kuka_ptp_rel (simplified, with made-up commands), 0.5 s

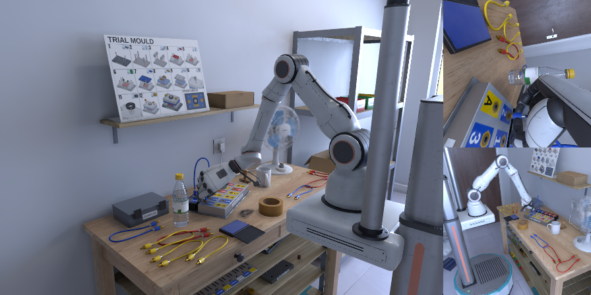R joints 9 42 115 -63 -53 -12, 673 64 57, 66 3 -75, 0 100 3, 0, tips 21 51 153, 26 80 157, 9 64 89, -14 61 79, -31 59 72. Torso joints 555. Base. Camera -303 1004 641, 66 -71 -25, -74 -68 0

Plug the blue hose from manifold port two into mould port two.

; hold
